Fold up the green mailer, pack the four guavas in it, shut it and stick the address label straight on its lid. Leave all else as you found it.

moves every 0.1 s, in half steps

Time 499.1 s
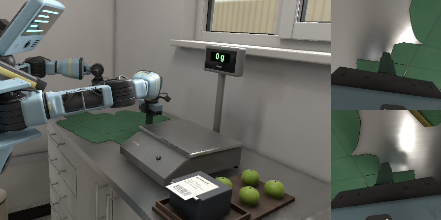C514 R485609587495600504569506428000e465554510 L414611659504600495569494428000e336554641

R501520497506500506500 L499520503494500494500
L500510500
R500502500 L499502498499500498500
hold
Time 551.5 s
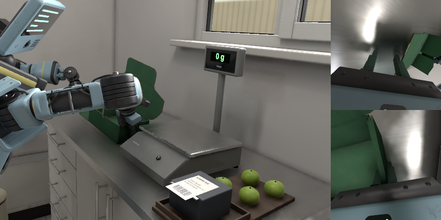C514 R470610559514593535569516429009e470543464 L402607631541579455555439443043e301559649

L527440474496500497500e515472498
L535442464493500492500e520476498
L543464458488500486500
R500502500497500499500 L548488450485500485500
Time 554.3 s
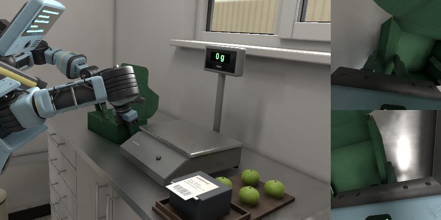C514 R470610560527594522569497428009e469539473 L433605598530595497563478426044e347533629

hold
L495516507516498505500e514480481
L490528510530494509500
L489530509533492509500
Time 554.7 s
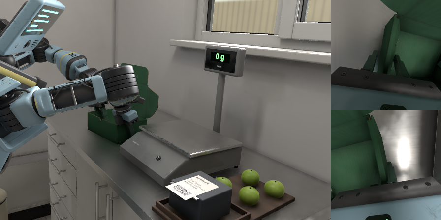C514 R470610560527594523569498428009e469538473 L432609599527596511566490425044e350529625

L489524509531492506500
L492512507520494503500
hold
hold
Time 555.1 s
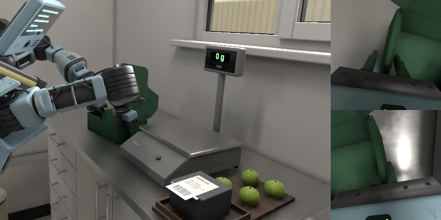C514 R470610560527594523570498428009e470539473 L431610600525594523568499427045e354526620

L498506505498502501460
L502504503496504497460
L500502504496504497460
L496502509497502499500
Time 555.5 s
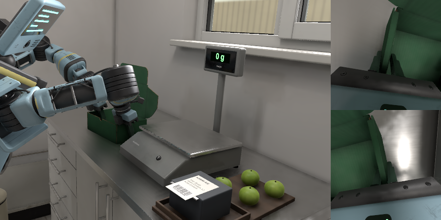C514 R469610560527594523569498428009e469538474 L432610600529594519567495426022e353527621

hold
L497504504505500504500
L501508502507498508500
L501510502506498506500
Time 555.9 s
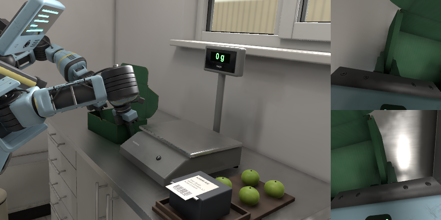C514 R470610560527594522569497428009e469538473 L431610600525594522568499426010e353527621

L500510500502500503500
hold
hold
L506508510511496499521
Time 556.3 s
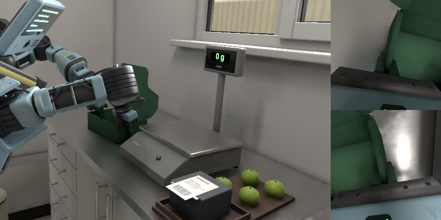C514 R470610560527594522569497428009e469539473 L431610600525594524568501427009e354527620

L511506519524492498500e520496478
L513500527532490496500e524502477
L512492521529492495500
L507502512517496497500
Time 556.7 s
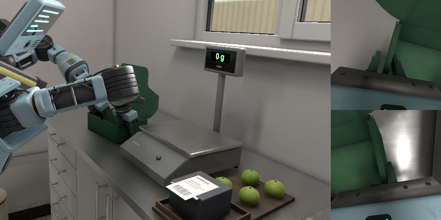C514 R470610560527594522570497428009e470539473 L433610605526586544572513432030e359526615

L502516503
L501526502
L501534502
L499538503
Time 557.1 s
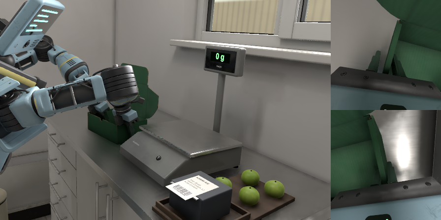C514 R470610559527594522569497428009e470539473 L434611605526586543572513432030e360527614

L499544503
hold
L500540504
L501526506
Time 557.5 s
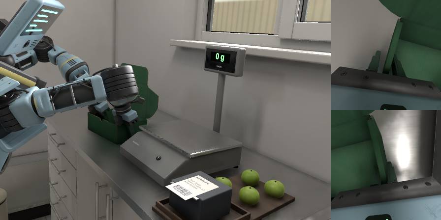C514 R470610559527594522569497428009e470539473 L433611605524588541572512432030e360528615

L501512506
L502498508
L503488505
L503490505
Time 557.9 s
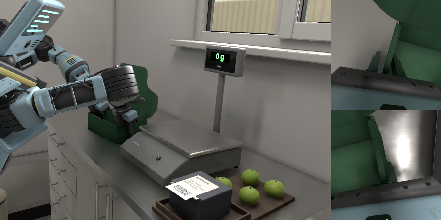C514 R470610560527594522569497428009e469539473 L434610605525587544572514432030e359527615

hold
L500498500
hold
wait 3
L499500498
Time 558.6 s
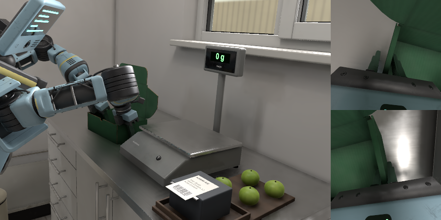C514 R470610560527594522570497428009e469539473 L434609605525586544572514432030e359526615

hold
hold
hold
R500500500498500501540 L494478490500498500539
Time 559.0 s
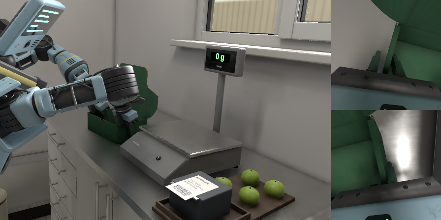C514 R470610560527594522570497428009e469539473 L433609605525586544572514432030e359526614

R497496499498500501540 L486456476e488484500
R493476495500500500540 L481434465e480478502
R487452489500500500540 L475426463e476468497
R480428481500500500529e496490472 L461426476497502502500e462474514
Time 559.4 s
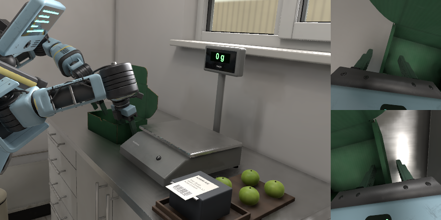C514 R468602558527594522569497428062e469536471 L428594598525586545573514433069e355520614

R480412477e494488469 L444438499493502504500e446488539
R490408474496504505500e493488472 L430460527491500505500e432510563
R505406472493508508500e495490478 L423478547490500506500e421524572
R530418467489512513500e498502485 L424488556486502508500e412522565
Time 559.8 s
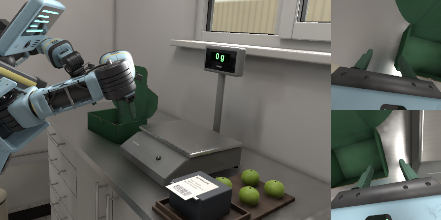C514 R467582552524595518566498425069e467534465 L413586605522590538571511431069e341521626

R550426458487516514500e500504488 L424486556485502506500e406512552
R558444445487516514500 L423484554487502505500e403516545
R562462434490512510500 L422484553488500507500e411536545
R564480426491506505500 L418484555488500507500
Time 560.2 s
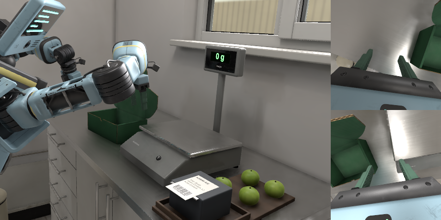C514 R480571538516598508558497419069e467535459 L396582618519594528570507429069e320527638

R562494422494504501500 L421484555488502507500
R561502416496504500500 L421486555488502507500
R558504415496502500500 L422484553487500505500
R557506418e489522447 L422484553487500505500
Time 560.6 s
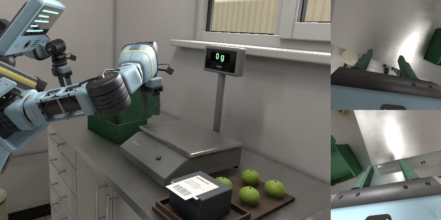C514 R493571520515599504557495418069e466541447 L379578630515597518569503428069e299534643

R557508418497500499500e488522449 L426484552488502507500
R557506418495500498500e487520457 L441488542491502505500
R561508416495502498500 L456490531493500504500
R559508417496502500500 L477496515
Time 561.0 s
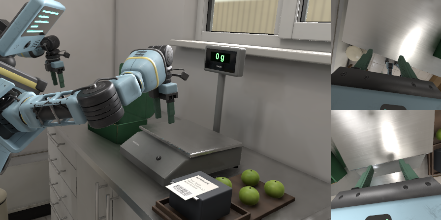C514 R505572502515599501556492418069e463546437 L367576639512599512569500427069e286539643

R559506417 L493498504
R559506417497502499500 L500500500
R556506419495502498500
R544504435
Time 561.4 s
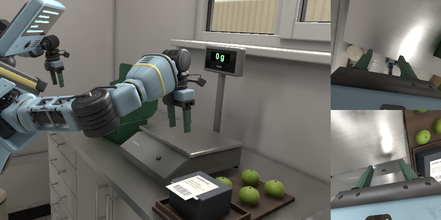C514 R516573486514599499556491417069e461550432 L367576639512599512569501427069e285539643

R533504452
R519502476
hold
hold
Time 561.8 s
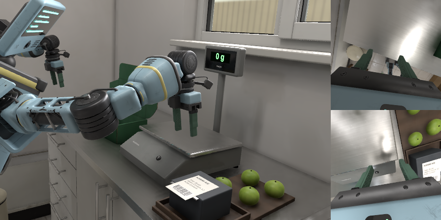C514 R520573479515599498556490417069e460551431 L367576639512599512569501427069e285539643

hold
R500500500
hold
R499498498
hold
R500498500
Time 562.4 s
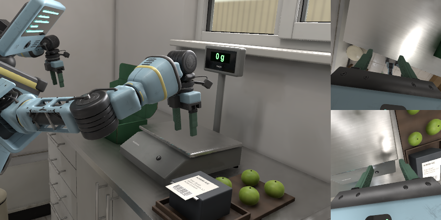C514 R520573479515599498555490417069e460551431 L367576639512599512569501427069e285539643

hold
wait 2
B500496500
B500490500
B500484500
